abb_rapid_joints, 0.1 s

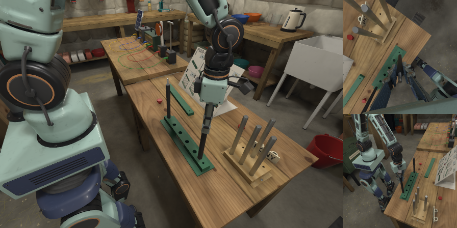R joints 12 21 -11 120 6 39 -161, 407 -148 250, 0 0 -100, -71 -70 0, 19. Torso joints 444. Base. Camera 124 -415 621, 37 66 -65, 86 -50 -1
MoveAbsJ [12.1,21.3,-10.7,120.4,5.9,38.9,-161.2], vmax, fine, tool0;
g_MoveTo 19.0;
Set_torso [443.9];
Set_base [0.0,0.0,0.0];

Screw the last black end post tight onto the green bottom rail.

MoveAbsJ [12.2,21.7,-10.7,120.0,6.0,38.9,-161.3], vmax, fine, tool0;
g_MoveTo 0.0;
Set_base [0.0,0.1,0.0];
